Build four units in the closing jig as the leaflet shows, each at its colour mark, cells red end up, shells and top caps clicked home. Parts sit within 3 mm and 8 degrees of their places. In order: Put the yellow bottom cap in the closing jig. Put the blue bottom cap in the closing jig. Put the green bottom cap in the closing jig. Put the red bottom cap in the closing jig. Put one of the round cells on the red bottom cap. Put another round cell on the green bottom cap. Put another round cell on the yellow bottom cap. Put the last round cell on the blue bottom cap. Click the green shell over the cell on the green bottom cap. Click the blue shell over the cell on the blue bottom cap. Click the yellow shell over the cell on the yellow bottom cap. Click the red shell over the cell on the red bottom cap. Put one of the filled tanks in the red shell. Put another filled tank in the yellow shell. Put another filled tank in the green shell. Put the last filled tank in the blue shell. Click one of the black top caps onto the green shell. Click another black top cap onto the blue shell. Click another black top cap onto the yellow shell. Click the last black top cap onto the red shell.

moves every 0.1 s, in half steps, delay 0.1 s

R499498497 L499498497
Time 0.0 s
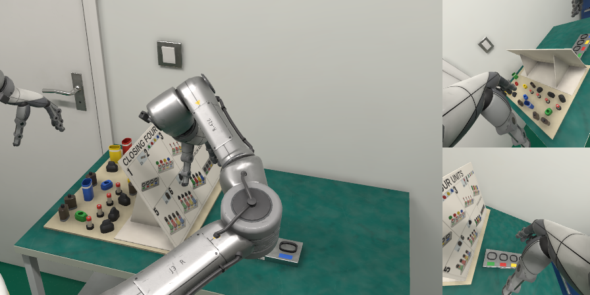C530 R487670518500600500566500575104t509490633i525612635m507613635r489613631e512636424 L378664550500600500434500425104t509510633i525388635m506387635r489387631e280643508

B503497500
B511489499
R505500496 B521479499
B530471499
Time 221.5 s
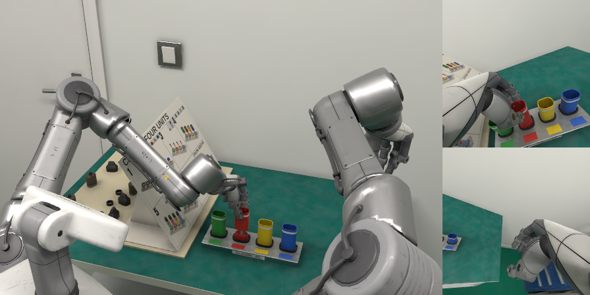C530 R576637464500600500567500574039t514523634i525578635m506578635r489543572e544603358 L513713531529596497481503402021t516467634i525431635m506430635r489453560e412631529

L498522499t498472490
L497518498t498472490
L497516498t497472489m500514494
L498516499t497472489
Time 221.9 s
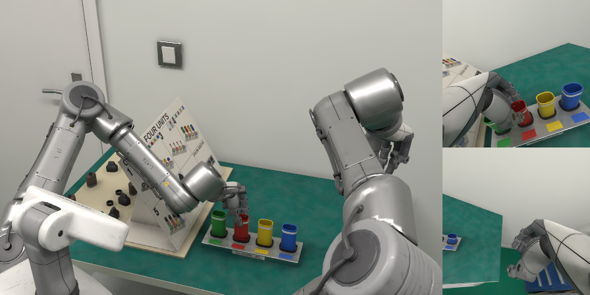C530 R576637464500600500567500574039t514523634i525578635m506578635r489543572e544603358 L512718531529596497481503402021t516467634i525431635m506430635r489453560e414635531

L497518501t497472489
L497522501t497472489
L497526501t497472489
Lt503471489
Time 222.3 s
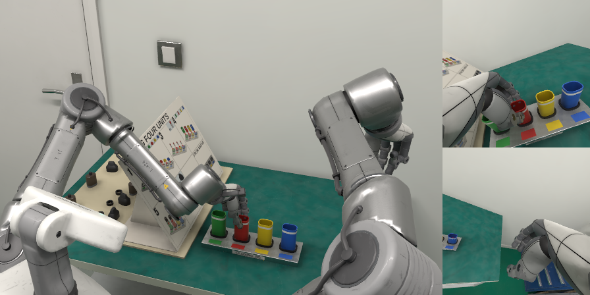C530 R576637464500600500567500574039t514523634i525578635m506578635r489543572e544603358 L513719531530595498481504402020t516467633i526431635m507430634r489453560e414636531

L497524501t503471489
Lt503471489
L497518501t503471489
L497508501t503471489e508496495
L497500501t503471489
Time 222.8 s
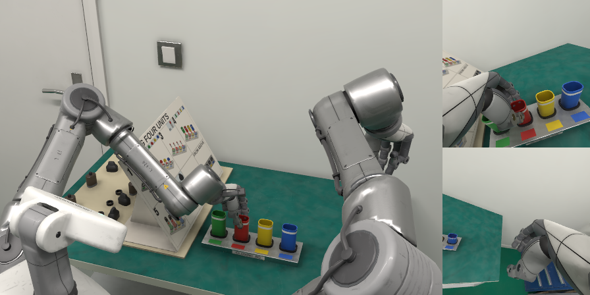C530 R576637464500600500567500574039t514523634i525578635m506578635r489543572e545603358 L513719531530595498481504402020t516467633i526431635m507430634r489453560e414637531

L498494499t503471489
L498492499t503471489
Lt503471488
L497494498t503471488
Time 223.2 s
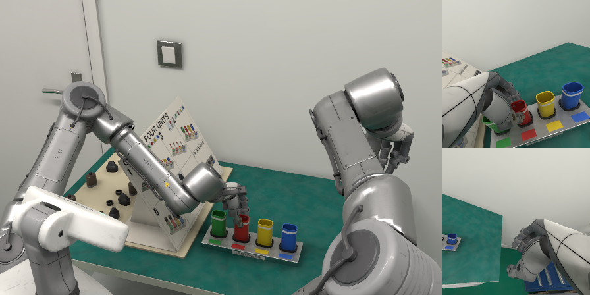C530 R576637464500600500567500574039t514523634i525578635m506578635r489543572e544603358 L513718531529596497481503402021t516467634i526431635m507430635r489453560e414635530

Lt503471488
Lt503471488
Lt503471489
Lt503471489
L498500499t501485496i499507498m500507498
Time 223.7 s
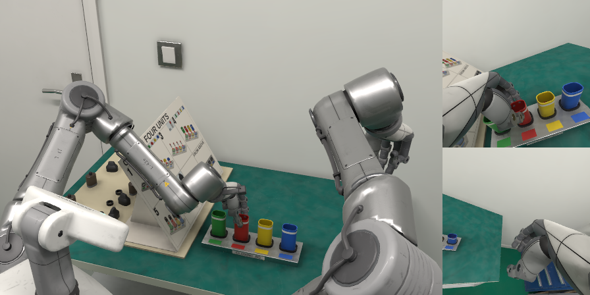C530 R576637464500600500567500574039t514523634i525578635m506578635r489543572e544603358 L512718531529596497481503402020t516467633i526431635m507430635r489453560e414635530

L498504499t500500499i500500501m500501500
L498504499t500500499i500499500m500499500
Lt500500499
Lt500499500i500499499m500499499
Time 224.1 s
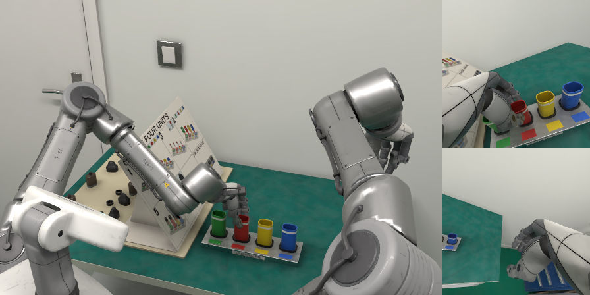C530 R576637464500600500567500574039t514523634i525578635m506578635r489543572e544603358 L513718531529596497481503402024t515469633i526429636m507428635r489453560e414635531

Lt500501500i500499500m500499500
L489490502500502500500t499504500i500495500m500495500
L475470505500506500500t499508500i500494500m500493500r500502505
L458450509501512503500t499506501m500495500r501503507
L444436513501516503500i500498500m500499500r501503507
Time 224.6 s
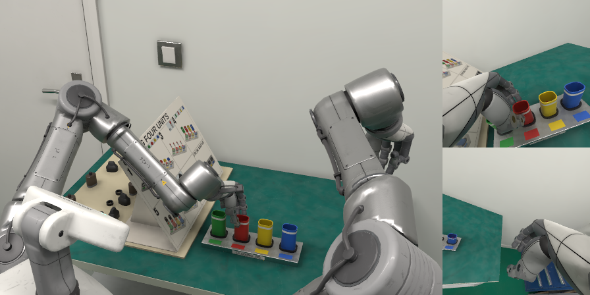C530 R577637464500600500567500574039t514523634i525578635m506578635r489543572e544603358 L510716532529596497479503402033t515473633i526425635m507423635r489454561e410634531

L434428517501520503500r500501506e403470484
L429422518501524506500
L426420519501526506500t500499500r500500503
L427424517501526506500
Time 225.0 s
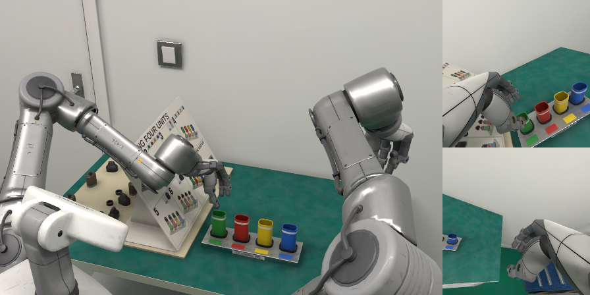C530 R576637464500600500567500574039t514523634i525578635m506578635r489543572e544603358 L497701535526596494464504407038t514477634i526423635m507422635r489456570e389628528

L429426518501528506500
L428426515501528506500
L426426514503530507500
L424428515505532508500
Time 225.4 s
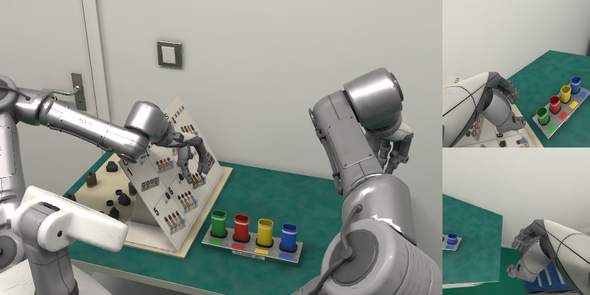C530 R576637464500600500567500574039t514523634i525578635m506578635r489543572e544603358 L480684539521597490446503416037t514476634i526423635m507422635r489456571e365628522

L422428514503532507500
L419428514503534507500
L416434515505534508500
L413440513505534508500
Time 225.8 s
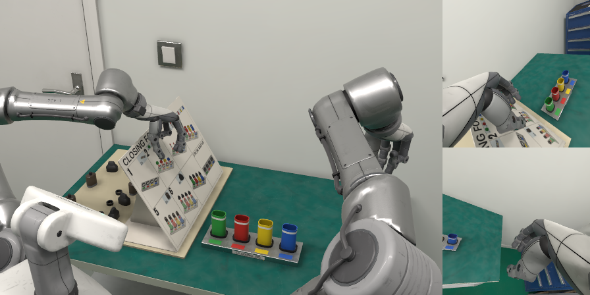C530 R576637464500600500567500574039t514523634i525578635m506578635r489543572e544603358 L463669543514598489427503432037t514476634i526423635m507422635r489456571e349633516

L409450512505534508500
L405462514506534506500
L402480515506534506500
L399500513506534506500
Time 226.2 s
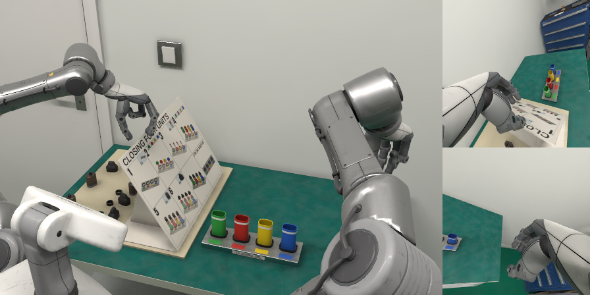C530 R576637464500600500567500574039t514523634i525578635m506578635r489543572e544603358 L443658546508599490412503453037t514476634i526423635m507422635r489456571e338640511

L401522512506534506500
L407544511504534505500
L415558509504534505500e465548480
L421568508506532506500e472548484
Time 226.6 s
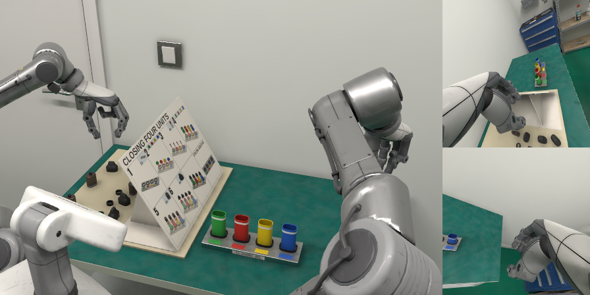C530 R576637464500600500567500574039t514523634i525578635m506578635r489543572e544603358 L421663549504600493402503478037t514476634i526423635m507422635r489456571e328650506

L428574508504530505500e475546484
L434578507504528505500
L436582506505526503500
L439584506505526503500
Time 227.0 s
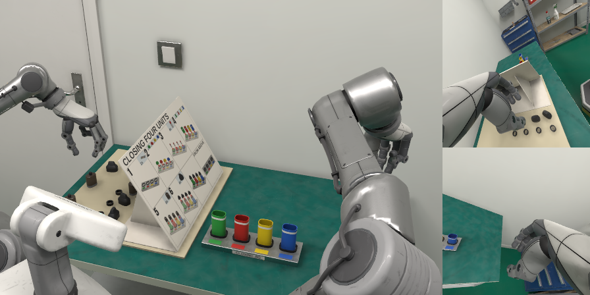C530 R576637464500600500567500574039t514523634i525578635m506578635r489543572e544603358 L405679552501600497400501501037t514476634i526423635m507422635r489456571e321662501

L440584504503522502500
L442586505504520501500e483538479
L445586505503514502500
L452580504502506501500
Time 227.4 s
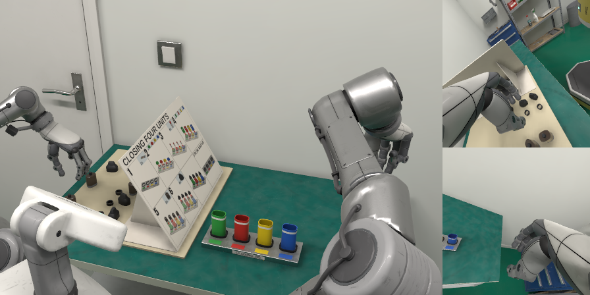C530 R576637464500600500567500574039t514523634i525578635m506578635r489543572e544603358 L391699554501600500402501519037t514476634i526423635m507422635r489456571e316670495

L463568502
L474550500
L487530498e497510493
L494514498e498510499
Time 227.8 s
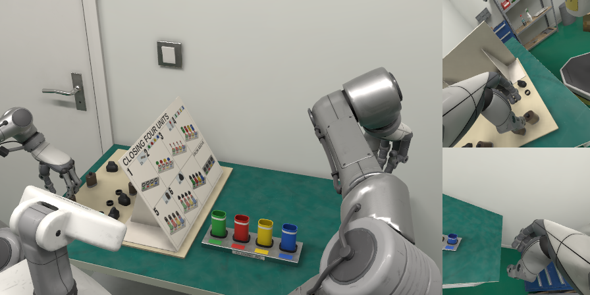C530 R576637464500600500567500574039t514523634i525578635m506578635r489543572e545603358 L383714555501600500402500522037t514476634i526423635m507422635r489456571e313675491

hold
hold
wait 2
L502498497
hold
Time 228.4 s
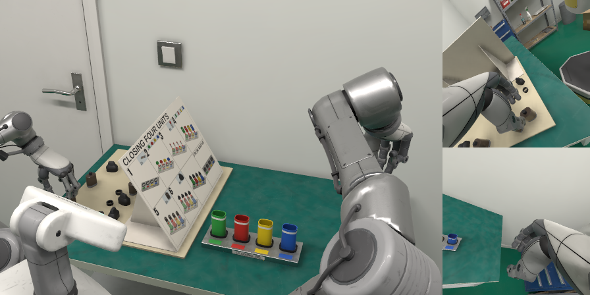C530 R576637464500600500567500574039t514523634i525578635m506578635r489543572e545603358 L382717555500600500402500522037t514476634i526423635m507422635r489456571e313676491

L502496497
hold
hold
hold
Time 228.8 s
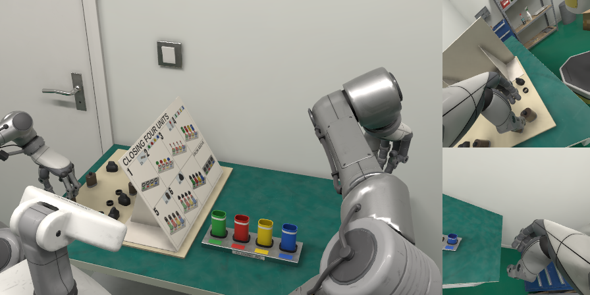C530 R576637464500600500567500574039t514523634i525578635m506578635r489543572e545603358 L383716555500600500402500522037t514476634i526423635m507422635r489456571e313676491

L501512498500492500500e498490496
L500526500500484500500e494486491
L498532499500488500500e495486492
L499532497e500484500
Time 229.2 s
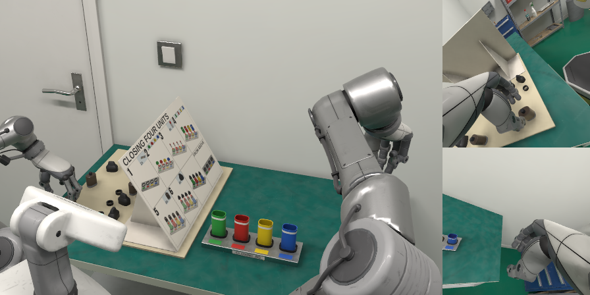C530 R576637464500600500567500574039t514523634i525578635m506578635r489543572e544603358 L383720555500600500401500515037t514476634i526423635m507422635r489456571e313674489

L499526497e502482504
L499518497e502486504
L501508496
hold
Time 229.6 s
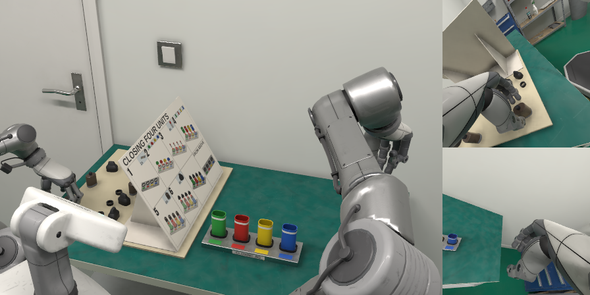C530 R576637465500600500567500574039t514523634i525578635m506578635r489543572e544603359 L383726555500600500401500514037t514476634i526423635m507422635r489456571e312671489

hold
L501496498
Lt500498500i500501500m500501500
L500498500t501495500i500504500m500504500
L502500501i500504500
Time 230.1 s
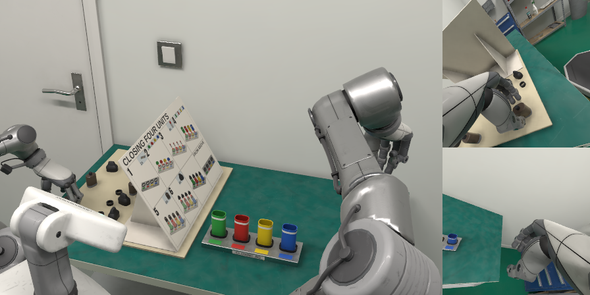C530 R576637464500600500567500574039t514523634i525578635m506578635r489543572e544603358 L383726555500600500401500514035t514475634i526423635m507423635r489456571e312671489

Lt501495500i500504500m500504500
Lt501496500i500505500m500504500
L499498497t501496500m500504500
Lt501496500i500505500m500504500
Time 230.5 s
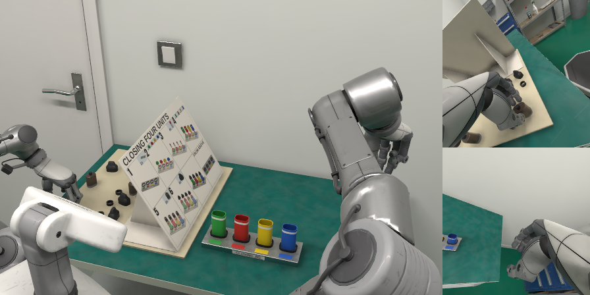C530 R576637464500600500567500574039t514523634i525578635m506578635r489543572e544603358 L383727556500600500401500514024t515469634i526429635m507429635r489456571e313671489

Lt501496500i500505500m500504500
Lt501496500i500505500m500504500
Lt500501500i500499500m500504500
Lt500496499i499502499m500501500
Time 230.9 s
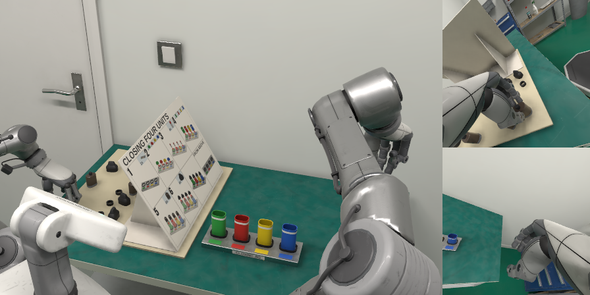C530 R576637464500600500567500574039t514523634i525578635m506578635r489543572e544603358 L383727556500600500401500514018t516467635i526433636m507432635r489456571e313671489

L502494497t501490497i499505498m500502498r500500498
L509476494500498500500t501486496i499507498m500503498r500500497
L519454489500496500500t501489497i499505499r500500497
L531434485500490500500t501490498r500500497
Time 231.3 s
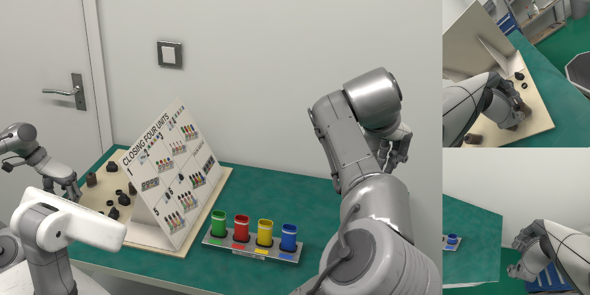C530 R576637465500600500567500574039t514523634i525578635m506578635r489543572e544603358 L384723555500600500401500513017t516465634i526433635m507432635r489456569e313671489

L543420482500484500500t501490498i499506499r500500497e502494504
L548412481500478500500t501490497i499507498m499505498r500500497e505494508
L549408479500476500500t501488496r500499497e505490508
L549408479498474499500t501487496i499508498m500506498r500499497e508480513
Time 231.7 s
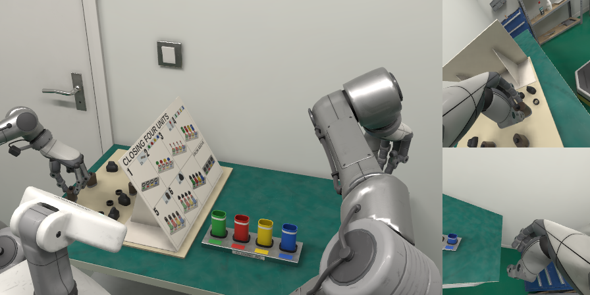C530 R576637464500600500567500574039t514523634i525578635m506578635r489543572e544603358 L393706552500600500400500499016t516465634i526433636m507433635r489456565e313669489

L551410481498472499500t501486496r500499497e511478517
L551410481500472500500t501486496i499508497r500499497e515476521
L551412481501470498500t501486496e518472524
L555412481501470498500t501486496r500499499e524466530
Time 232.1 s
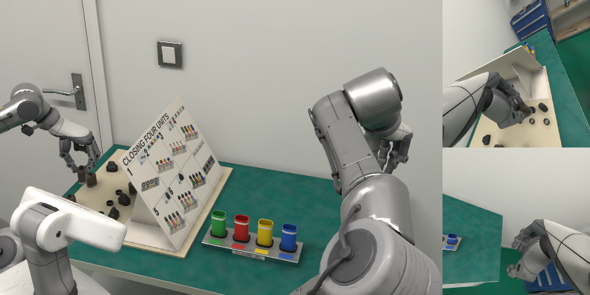C530 R576637464500600500567500574039t514523634i525578635m506578635r489543572e544603358 L404686548500600500402500478016t516465634i526433636m507433635r489455561e315665493

L556412484501468498500t501486496r500499499e529462536
L559412483500466500500t501486496
L560414484498466499500t501486496
L564418486499466497500t501486496
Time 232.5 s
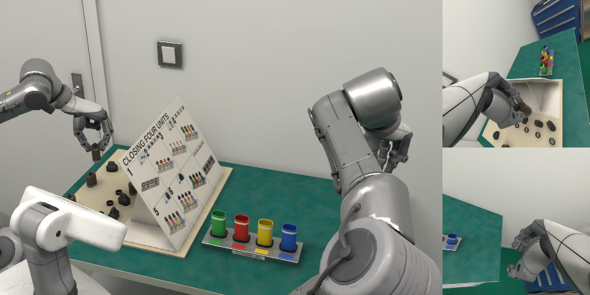C530 R576637464500600500567500574039t514523634i525578635m506578635r489543572e544603358 L417667545500600500411500454016t516465634i526433635m507433635r489454560e321656500

L569422490501466498500t501486496
L579436496503466499500t501486496
L587454502503468499500t501486496
L592488509500468500500t501486496
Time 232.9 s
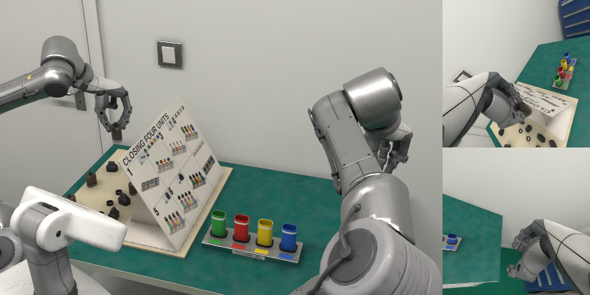C530 R576637464500600500567500574039t514523634i525578635m506578635r489543572e544603358 L433652544501600501426501433016t516465634i526433635m507433635r489454560e334643509

L594520513500468500500t501486496
L591544511503468499500t501486496e573464531
L585558505503468499500t501486496e572470528
L581562496501470498500t501486496e576476530
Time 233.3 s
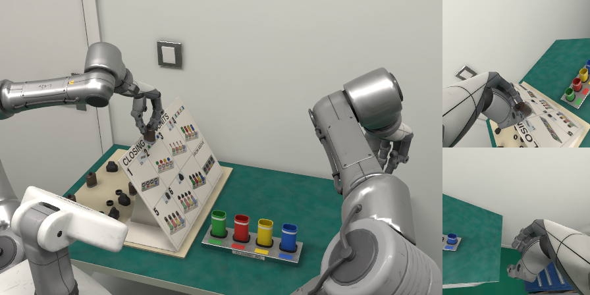C530 R576637464500600500567500574039t514523634i525578635m506578635r489543572e544603358 L454657547500600501444500417016t516465634i526433635m507433635r489454560e351633517

L580566490501472498500t501486496e581480529
L581566486503474499500t501486496m499506498
L579566482503478499500t501486496
L578562479501484498500t501486496
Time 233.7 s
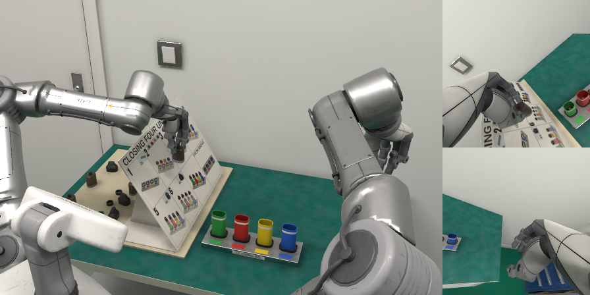C530 R576637464500600500567500574039t514523634i525578635m506578635r489543572e544603358 L472671545500600501463501407016t516465634i526433635m507433635r489454560e369628523

L577560476501490498500t501486496
L577558474t501486496e593500515
L578560472501498498500t501486496
L581560471t501486496
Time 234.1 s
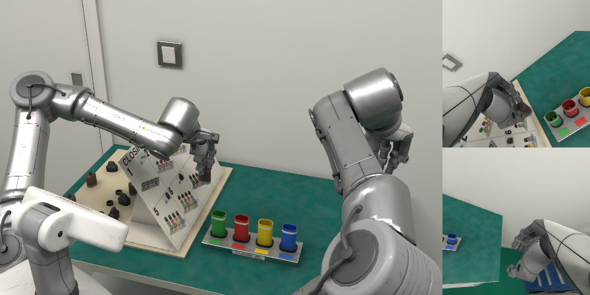C530 R576637464500600500567500574039t514523634i525578635m506578635r489543572e544603358 L490685540500600502469502405016t516465634i526433635m507433635r489454560e390627527

L578558472t501486496
L572554473t501486496
L564548475t501486496e579518499
L548538481t501486496
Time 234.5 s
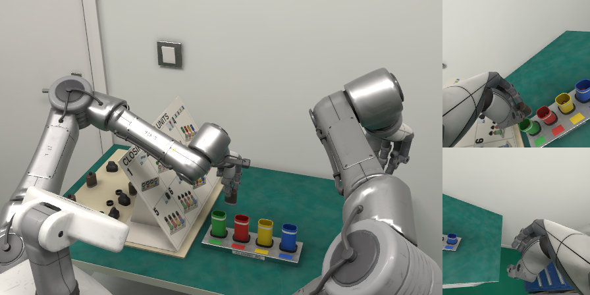C530 R577637464500600500567500574039t514523634i525578635m506578635r489543572e544603358 L507698534500600502470502405016t516465634i526433635m507433635r489454560e410631529

R497498498 L532526487t501486496
L516514494498500499500t500486496
L505506496t500486496
L499500497t500486496
